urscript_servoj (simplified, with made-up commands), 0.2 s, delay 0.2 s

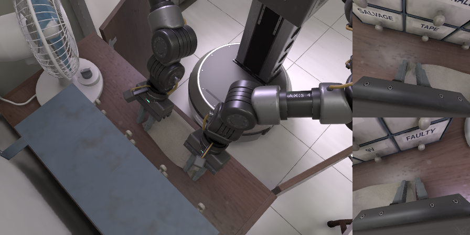R joints 103 -12 -120 69 -61 -4 -5, 651 41 819, 47 -1 -88, -3 -100 0, 23. L joints 104 31 -118 97 -55 -18 152, 655 242 819, 50 -1 -87, -3 -100 0, 24. Torso joints 603. Camera 822 365 1642, -28 -30 -91, -71 70 -2
right: servoj([1.8062, -0.2135, -2.0965, 1.2010, -1.0599, -0.0670, -0.0832])
right: rq_move(201)
left: servoj([1.8093, 0.5446, -2.0517, 1.6969, -0.9578, -0.3083, 2.6599])
left: rq_move(199)
set_torso([0.603])

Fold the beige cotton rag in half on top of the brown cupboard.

right: servoj([1.8253, -0.2019, -2.0843, 1.2201, -1.0712, -0.0609, -0.0810])
left: servoj([1.8275, 0.5552, -2.0426, 1.7023, -0.9740, -0.2929, 2.6569])
